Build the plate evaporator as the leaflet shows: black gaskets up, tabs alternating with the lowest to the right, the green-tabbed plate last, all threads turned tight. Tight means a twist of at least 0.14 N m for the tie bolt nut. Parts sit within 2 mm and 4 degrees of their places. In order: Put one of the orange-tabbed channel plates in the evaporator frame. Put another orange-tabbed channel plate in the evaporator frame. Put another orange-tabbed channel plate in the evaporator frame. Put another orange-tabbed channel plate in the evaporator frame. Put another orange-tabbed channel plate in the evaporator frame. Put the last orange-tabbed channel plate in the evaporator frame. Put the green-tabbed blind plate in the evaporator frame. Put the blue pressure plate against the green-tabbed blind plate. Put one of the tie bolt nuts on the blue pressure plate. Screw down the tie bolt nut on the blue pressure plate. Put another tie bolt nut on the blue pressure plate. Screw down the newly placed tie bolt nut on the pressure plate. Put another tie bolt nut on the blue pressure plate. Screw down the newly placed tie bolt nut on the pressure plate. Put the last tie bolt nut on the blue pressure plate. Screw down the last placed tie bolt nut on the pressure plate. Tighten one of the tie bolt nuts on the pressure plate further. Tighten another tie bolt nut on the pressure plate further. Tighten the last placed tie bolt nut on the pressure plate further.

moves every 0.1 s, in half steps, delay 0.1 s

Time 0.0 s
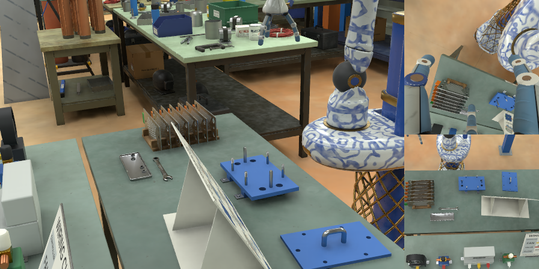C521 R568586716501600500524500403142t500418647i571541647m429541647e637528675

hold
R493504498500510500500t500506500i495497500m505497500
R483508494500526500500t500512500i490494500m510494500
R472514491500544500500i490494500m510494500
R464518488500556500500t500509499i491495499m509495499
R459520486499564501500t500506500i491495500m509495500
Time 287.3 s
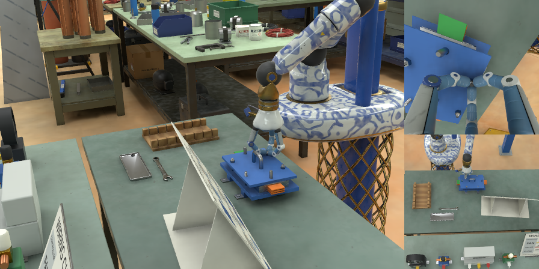C521 R547651605499600500600501491007t500488632i510506633m490506633e614543618

R501500499500618497500
R503502500499618499500e522536485
R503502500499618499500
R503500500500618497500e517536486
R503500500500620497500
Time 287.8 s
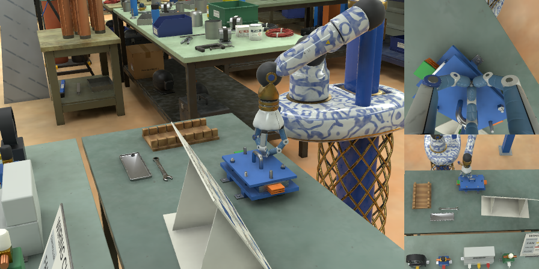C521 R547651604500600500539500408007t500488632i510506633m490506633e619552614

R503500500499594499500t500508495i489494492m511494492
R503500500499548499500t500500499i499500500m501500500
Rt500499500i501500500m499500500
Rt500498500i502501500m498501500
R501502501t500497500i503502500
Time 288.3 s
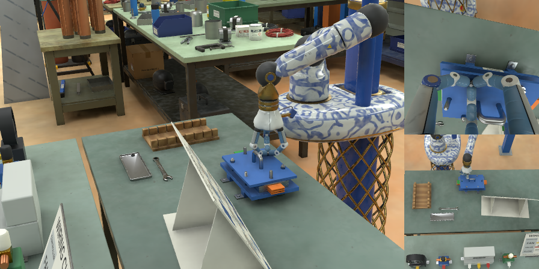C521 R547651604500600500496500400008t500487632i510506633m489506633e621555613

Rt500497500i503502500m498502500
Rt500496500i503502500m497503500
Rt500498500m497503500
Ri502501500m498501500
hold
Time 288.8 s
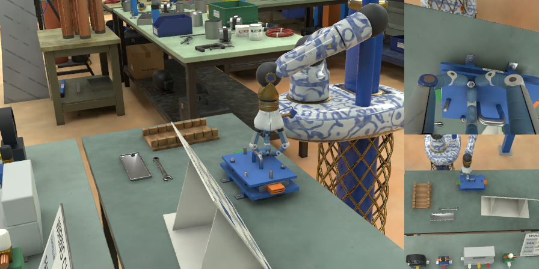C521 R548651604500600500497500400018t500483632i514508633m485509633e621555613

R500500500500474500500
R500500500501428501500e494486506
R499500501501394501500
R499498501501382501500e486472511
R500498500501380501500
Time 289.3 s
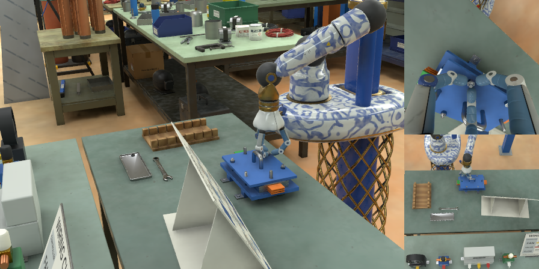C521 R547652605500600500560500420018t500483632i514509633m485509633e618550615

R500498500501382501500
R500500500501382501500e480468514
R497500500501382501500
R500498500501382501500
R500498500501380501500e476468518
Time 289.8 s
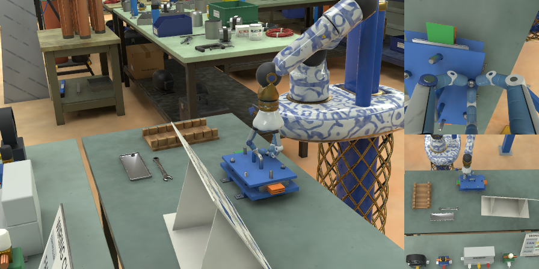C521 R547651604500600500599500515018t500483632i514509633m485509633e612541619

R500500500500380503500
R500500500501380501500
R500498500501380501500e468468519
R500498500501380501500
R500500500501382501500
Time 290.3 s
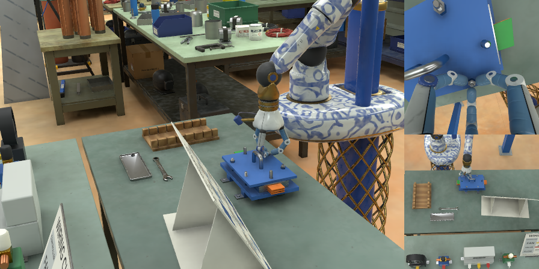C521 R548651604500600500542500591018t500483632i514509633m485509633e606535623

R499500501501380501500
R499498501500382500500e464476523
R500498500501380501500
R500500500501380501500
R500500500501382501500
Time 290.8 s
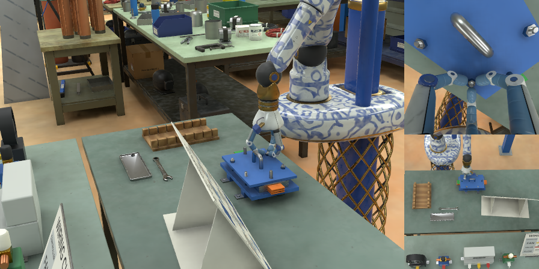C521 R548652604500600500430500571018t500483632i514509633m485509633e594527630

R500498500501382501500
R500498500501382501500
R500498500501382501500
R499500501503382500500e469490516
R499500501500408500500
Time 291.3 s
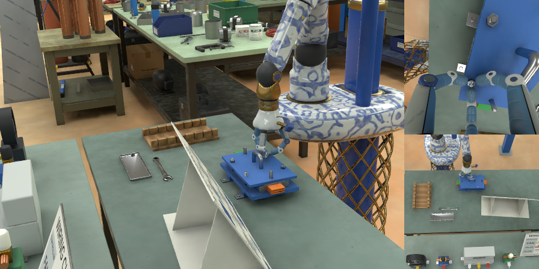C521 R548651604500600500402500482018t500483632i514509633m485509633e586523635

R500500500500454500500
R500500500500488500500
hold
hold
hold
R500502500
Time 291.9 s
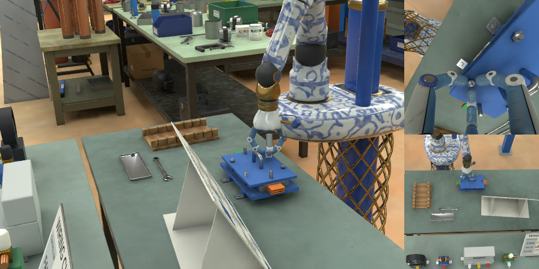C521 R547652604500600500412500453018t500483632i514509633m485509633e583523636

R500504500
R500506500
R500506500
R500500500
hold
hold
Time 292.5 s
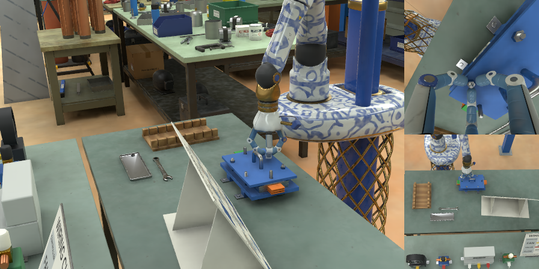C521 R547652604500600500412500453018t500483632i514509632m485509633e582523636

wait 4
Rt500505500i496497500m504498500
hold
Ri496497500m504498500
R500500500t500499500i496497500m504497500
Rt500500499i499499499m501499499
Rt500507495i491495493m508495493
Rt500513491i484492486m515492486
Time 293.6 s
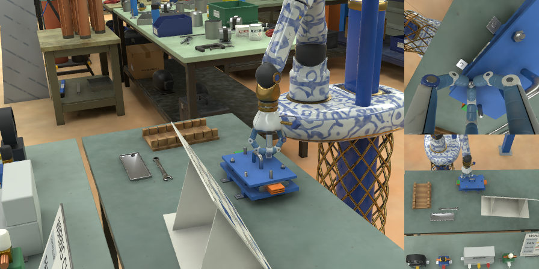C521 R547652604500600500412500453010t500486632i511506633m489506633e582523636

Rt500516489i481489482m519489483
Ri482489483
Rt500514490
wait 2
R500500500500542500500
R500500500499586499500
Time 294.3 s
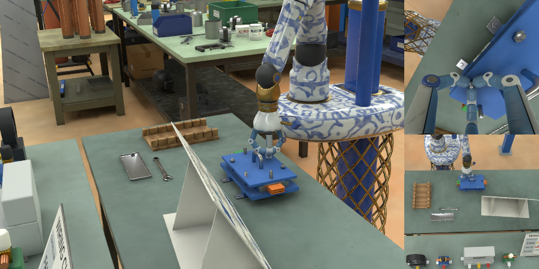C521 R548652604500600500410500456008t500488632i510506632m490506632e582523636

R500500500499606499500
R500500500499608499500
R500498500499606499500
R500500500499606499500
R500500500500608497500e537518478
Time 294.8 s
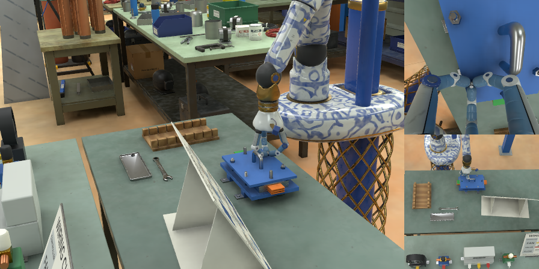C521 R547652605500600500412500548008t500488632i510506632m490506632e589525632

R500500500499608499500
R500500500499608499500
R501500499499606499500
R501500499499606499500
R501500499500608500500e540526475
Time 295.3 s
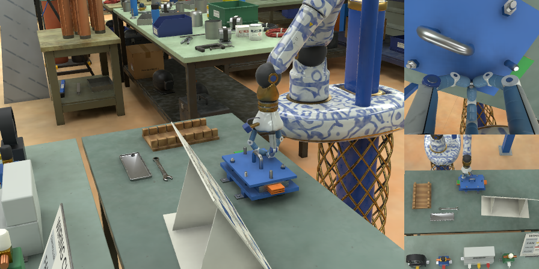C521 R547652605500600499501501600008t500488632i510506632m490506632e600531626

R501500499500606500500
R501500499499606499500
R501500499499606499500e532530481
R501500499499606499500
R501500499500606497500
